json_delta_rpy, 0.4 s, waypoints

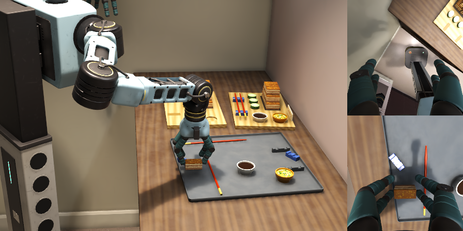R 204 -468 55, 5 7 -100, 82 -58 0, 40, tips 19 -28 131, 19 28 131, -19 30 132, -19 -31 132. L 348 218 336, 0 0 -100, 0 -100 0, 112, tips 19 66 131, 19 -66 131, -19 -66 131, -19 66 131. Base. Camera -676 -1403 789, 59 69 -43, 76 -65 2

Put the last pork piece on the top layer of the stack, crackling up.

{"right": {"position": {"x": 48.2, "y": 43.3, "z": 69.7}, "rotation": {"roll": -0.1, "pitch": 0.0, "yaw": 25.4}, "thumb": {"thumb_x": 0.0, "thumb_y": -0.1, "thumb_z": 0.0}, "index": {"index_x": 0.0, "index_y": 0.3, "index_z": 0.1}, "middle": {"middle_x": 0.0, "middle_y": -7.2, "middle_z": -1.1}, "ring": {"ring_x": 0.0, "ring_y": 7.2, "ring_z": -0.9}}, "left": {"position": {"x": 0.0, "y": 0.1, "z": 0.0}, "rotation": {"roll": -0.1, "pitch": 0.0, "yaw": 0.0}}, "base": {"forward": -0.1, "left": 0.1, "turn_left": 0.0}}
